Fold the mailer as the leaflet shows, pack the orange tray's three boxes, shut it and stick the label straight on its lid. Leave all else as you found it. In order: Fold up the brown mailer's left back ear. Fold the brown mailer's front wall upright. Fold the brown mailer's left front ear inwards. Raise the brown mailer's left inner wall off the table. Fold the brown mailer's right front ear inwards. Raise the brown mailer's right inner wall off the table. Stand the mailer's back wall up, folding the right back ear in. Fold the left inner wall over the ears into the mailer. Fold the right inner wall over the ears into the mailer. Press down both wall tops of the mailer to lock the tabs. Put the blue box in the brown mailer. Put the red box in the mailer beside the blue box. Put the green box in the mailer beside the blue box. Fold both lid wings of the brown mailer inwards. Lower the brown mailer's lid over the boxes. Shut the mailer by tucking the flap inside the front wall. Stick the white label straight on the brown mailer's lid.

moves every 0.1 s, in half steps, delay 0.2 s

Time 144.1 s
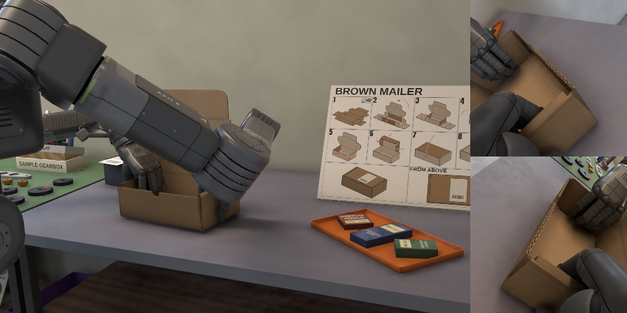C513 R485601546500600500417500556006t516538622i520559624m504560625r488560621l473560609e495550460 L438601579500600500426499567003t517462624i521443624m504446621r488448619l473442609e348556581

R498504500 L500502498
R498508500 L500506498
R498514500 L500510498i503520490r500503499
R498512500 L500508498
R496508499 L498508498
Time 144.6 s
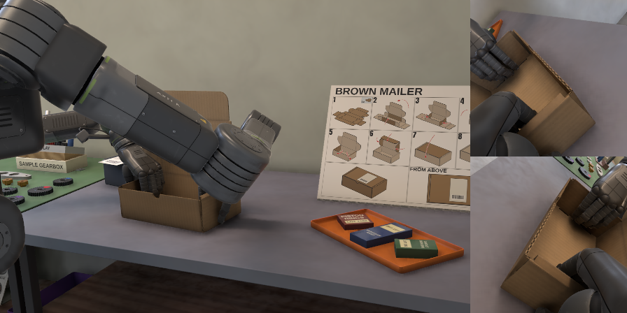C513 R485602546500600500417500556006t516538622i521559624m503559625r488560620l473560609e494551460 L438602579500600500426500568003t515462623i517444624m504445622r488447619l473442609e348556580

Li500519491
hold
hold
Li503520490
Rt501515494i499492497m501496498r500498500 L500506498t499484494i502512495m500503498r500502499
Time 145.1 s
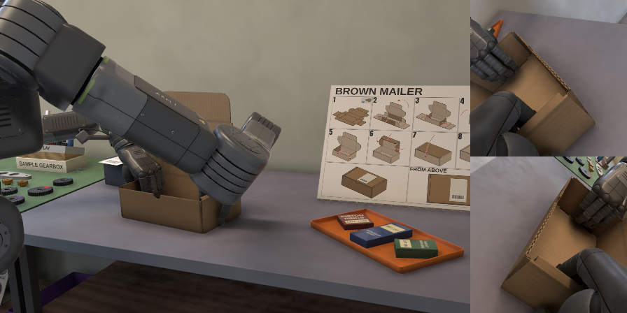C513 R485603546500600500417500556006t516538622i521558624m503559624r488560620l473559609e494551460 L438602579500600500426500568003t515462623i517444624m504445621r488447619l473442609e348557580

R496502499t500501500i500499500m500499500r500500501 L500502498t501500500i499500500m500501500r500501500
R498498500t500499500i500501500m500501500r500501500l500501500 L498500498498496500500t500501500i498499500m500499500r500499500l500499500
R500494502500498500500t500499500i500502500m500502500r500502499l500502500 L497496497498490498500t500501500i499498500m500498500r500498500l500498500
R502490502502496502500t500500499i500502500m500502500r500503499l500503500 L494492499498482498500t499501500i499498500m500498500r500497500l500497500
R502484502502494502500t500499499i500502499m500502499r500503500l500503500 L492488498498478498500t499501500i499498500m500498500r500497500l500497500
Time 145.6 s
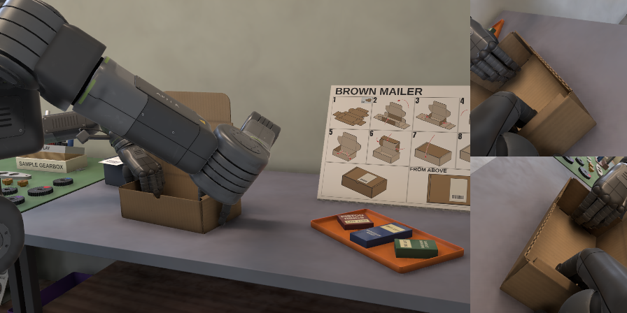C513 R485602546500600500417500556012t516534623i521561625m504562625r487561621l473560609e494551460 L438602578501600499424501565008t515465624i517442624m504443622r488446619l473441609e347557580

R500486500502494500500t500492500i500507500m500507499r500507501l500509500 L494488499498480498500t499510500i500490501m500489502r500488501l500491500e477496501
Rt499490501i500509500m500508499r500507501l500509500 L496492499t500512500i501491501m500486503r500487501l500490501
R500496498t499493502i500508501m500507501r500504501 L498496498500496500500t500508500i503494500r500487501l499492500
Ri500505500r500501500 Li503499500m500498501r500494501
Ri500501501m501500501 Lr500499501l500498500
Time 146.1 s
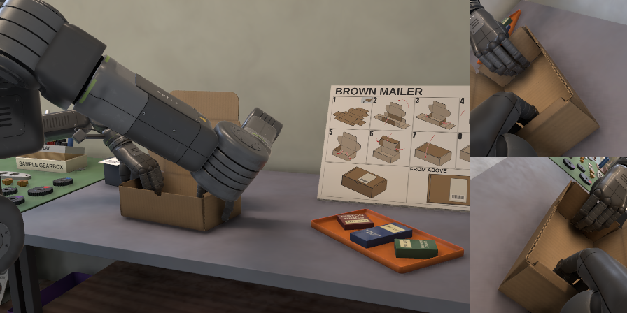C513 R485600547499600501415498553029t515526623i521571625m504571624r487569621l473570609e494550462 L437600578502600499417502556029t515475624i517431625m504430624r487432621l473431609e343557580

Ri500497500m500497500 Li502501500r500502500
Ri500496500 Li502502500r500502500
R498506498 Li502502500
R498514498i500498500m500498499 L498498500i502502500
R498520498
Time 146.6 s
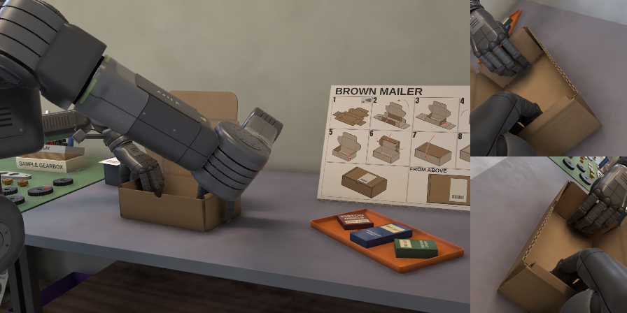C513 R486600547499600501415498553031t515525624i521571625m504571626r487570621l473571609e494550462 L437600578502600499417502556031t515476624i521430626m504430625r487430621l473428609e343557580

R500520498m501498500 L498498500502500498500
R500514498 L500496500512498492500i500503499
L500494502522498486500i499503499
L500494502529498482500
L501492504532498478500
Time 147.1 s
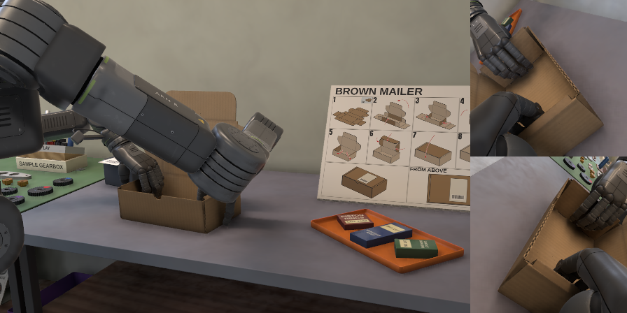C513 R485603547498600502415497553028t515525624i521568625m504568625r487570621l473571609e493551462 L437600578506600506417502555031t515476624i523430625m504430625r487430622l473428609e341557579

Ri499502501 L501494504532498478500i499502500
Rm499500500 L503494505532498478500
Rm499501500 L503496503531498480500i499502500
L503496503531498480500
Ri500503501m500501501 L503496503530498478500
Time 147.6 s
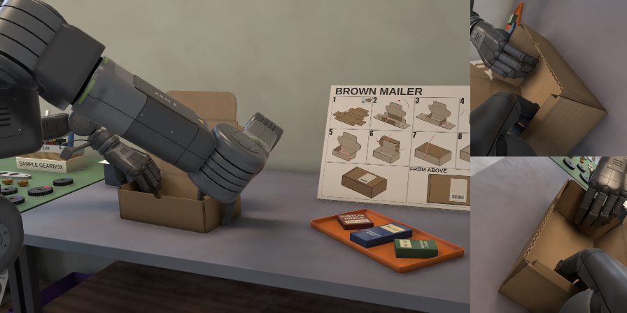C513 R485603547498600502415497553028t515525624i521568625m504568625r487570621l473571609e493551462 L438599580521593529416502554031t515476624i521431626m504430625r487430622l473428609e333558577

L501496504529498480500
L502496502520498486500
Ri500503501 L502498502
Ri500504501
hold
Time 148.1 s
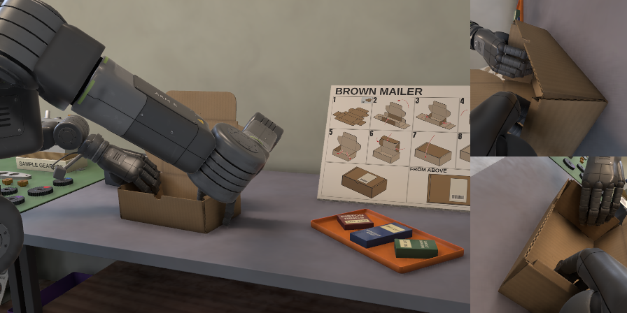C513 R485603547498600502415497553029t515525624i521568625m504569625r487570621l473571609e493551462 L439597581534581549416503553031t515476624i521431626m504430625r487430622l473428609e327561572

Rm501501500 L500500500
L498500502
L493502503502500502500
Ri500504501 L490506506502498502500i499503499
L488506506
L491508504500496502500
Rm499500500 L495512503
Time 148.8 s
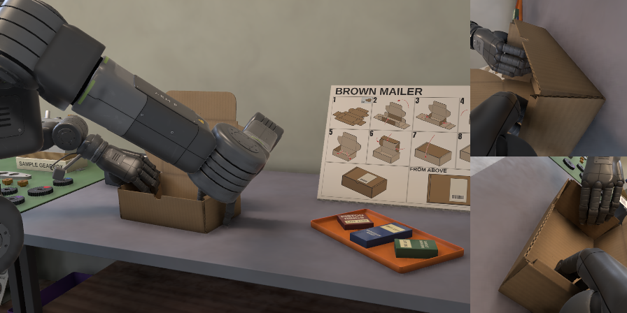C513 R485603547498600502415497553029t515525624i521569625m505570625r487570621l473571609e493551462 L438598582533581549415502553031t515476624i521431625m504430625r487430622l473428609e326561572

Ri499504501 L498520502i501503499
Rm499499500 L498524502
L498520502m500501500
Rm500499501
Li501502500
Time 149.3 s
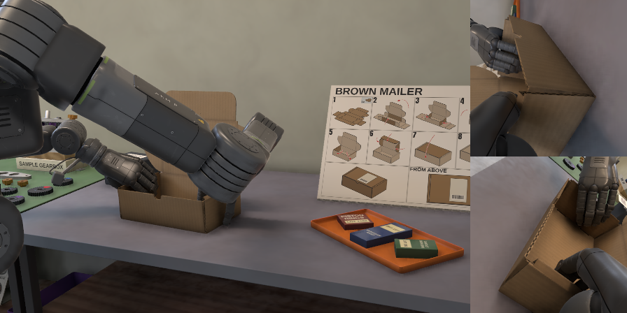C513 R485603547498600502415497553030t515525624i521569625m504570625r487570621l473571609e493551462 L437600582532581550414502552031t515476624i521431625m504430625r487430622l473428609e325561571

hold
Ri500505501
Li500502500
Ri501503501 L497514503
Ri501502501 L497518503
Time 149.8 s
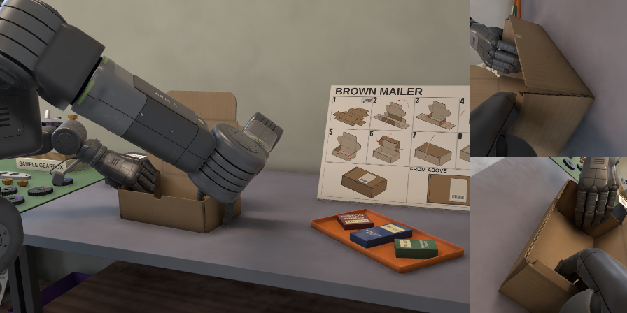C513 R485603547498600502415497553030t515525624i520571626m504569626r487570621l473571609e493551462 L437600582532581549414503552030t515476624i522431625m504430625r487430622l473428609e325561571

Ri501501501 L497520503i499501500
Rm500500499 L495524503
Ri501500500 L495526505
L495526505
hold
